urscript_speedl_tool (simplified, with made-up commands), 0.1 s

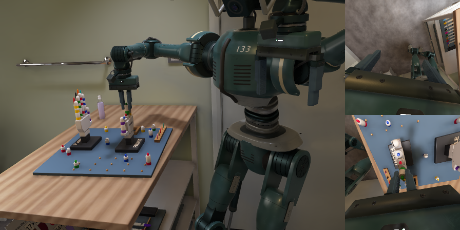R -210 366 1242, 0 100 0, -99 0 16, 16. L 215 180 627, 0 100 0, -58 0 81, 110. Base. Camera 552, -2 32 95, 100 7 0

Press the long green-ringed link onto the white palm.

right: speedl(in_tool([0.000, 0.001, 0.045, 0.00, 0.00, 0.00]), a=5)
right: rq_move(255)
left: speedl(in_tool([0.000, 0.000, 0.000, 0.00, 0.00, 0.00]), a=5)
left: rq_move(0)
set_base([0.000, 0.000, 0.00])
